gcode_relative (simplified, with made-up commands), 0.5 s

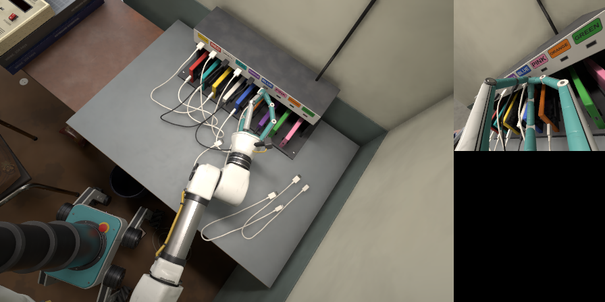R 609 -483 146, 100 0 -5, -4 -39 -92, 0, tips 0 -8 198, 2 2 197, -3 6 198. Base. Camera 180 -464 841, 32 3 -95, 33 -94 8

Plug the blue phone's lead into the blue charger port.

G91 G1 X-0.2 Y-0.4 Z-0.2 A0.1 B0.0 C-0.5 S5.4
M100 (thumb) 0.0 -6.6 3.7
M100 (index) 7.8 4.6 4.9
M100 (middle) -7.6 5.1 5.0
